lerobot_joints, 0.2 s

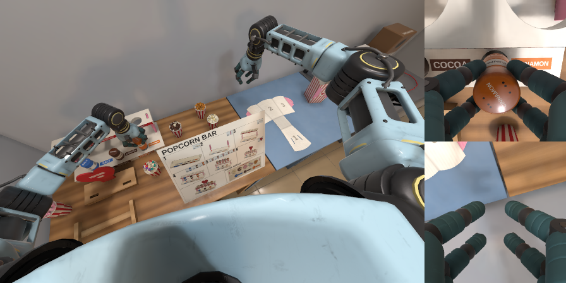R joints 86 39 -91 64 -98 72 122, 648 -290 239, 26 -1 -97, 11 99 2, 17, tips 19 -17 131, 19 17 131, -19 17 131, -19 -17 131. L joints 40 44 -53 90 51 -84 137, 510 259 94, 12 3 -99, 20 -98 0, 18, tips 19 18 130, 19 -16 130, -19 -16 131, -19 18 130. Torso joints 804. Base. Head -13 62. Camera 118 -14 685, 46 -11 -88, -22 -97 0
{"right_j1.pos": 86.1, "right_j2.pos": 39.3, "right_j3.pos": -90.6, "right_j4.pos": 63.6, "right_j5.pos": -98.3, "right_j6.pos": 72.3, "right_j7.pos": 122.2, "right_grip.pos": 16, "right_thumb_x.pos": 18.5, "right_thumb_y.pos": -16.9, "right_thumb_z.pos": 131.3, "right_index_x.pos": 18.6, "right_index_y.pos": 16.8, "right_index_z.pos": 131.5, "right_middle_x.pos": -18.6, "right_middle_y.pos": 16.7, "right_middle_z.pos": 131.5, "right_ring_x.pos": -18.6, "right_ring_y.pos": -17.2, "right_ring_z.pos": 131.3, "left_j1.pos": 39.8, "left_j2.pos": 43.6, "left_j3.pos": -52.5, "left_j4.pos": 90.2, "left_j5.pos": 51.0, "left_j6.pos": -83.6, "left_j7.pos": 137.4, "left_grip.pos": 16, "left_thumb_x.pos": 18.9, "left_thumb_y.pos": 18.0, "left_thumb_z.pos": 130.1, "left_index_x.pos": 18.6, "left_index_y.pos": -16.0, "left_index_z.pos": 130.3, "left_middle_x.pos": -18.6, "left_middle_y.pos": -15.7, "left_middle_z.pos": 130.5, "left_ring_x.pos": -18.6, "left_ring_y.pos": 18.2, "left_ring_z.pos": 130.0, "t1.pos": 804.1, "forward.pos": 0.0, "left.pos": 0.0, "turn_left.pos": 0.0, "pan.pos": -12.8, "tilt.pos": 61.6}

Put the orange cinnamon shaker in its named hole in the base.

{"right_j1.pos": 86.1, "right_j2.pos": 39.3, "right_j3.pos": -90.6, "right_j4.pos": 63.6, "right_j5.pos": -98.3, "right_j6.pos": 72.3, "right_j7.pos": 122.2, "right_grip.pos": 16, "right_thumb_x.pos": 18.5, "right_thumb_y.pos": -17.2, "right_thumb_z.pos": 131.5, "right_index_x.pos": 18.6, "right_index_y.pos": 16.9, "right_index_z.pos": 131.4, "right_middle_x.pos": -18.6, "right_middle_y.pos": 16.8, "right_middle_z.pos": 131.4, "right_ring_x.pos": -18.6, "right_ring_y.pos": -17.3, "right_ring_z.pos": 131.2, "left_j1.pos": 39.4, "left_j2.pos": 43.8, "left_j3.pos": -52.5, "left_j4.pos": 90.2, "left_j5.pos": 50.7, "left_j6.pos": -82.9, "left_j7.pos": 137.8, "left_grip.pos": 3, "left_thumb_x.pos": 18.2, "left_thumb_y.pos": 7.3, "left_thumb_z.pos": 126.4, "left_index_x.pos": 18.6, "left_index_y.pos": 0.2, "left_index_z.pos": 123.4, "left_middle_x.pos": -18.6, "left_middle_y.pos": 2.4, "left_middle_z.pos": 122.6, "left_ring_x.pos": -18.6, "left_ring_y.pos": 1.1, "left_ring_z.pos": 123.1, "t1.pos": 804.1, "forward.pos": 0.0, "left.pos": 0.0, "turn_left.pos": 0.0, "pan.pos": -12.8, "tilt.pos": 61.6}
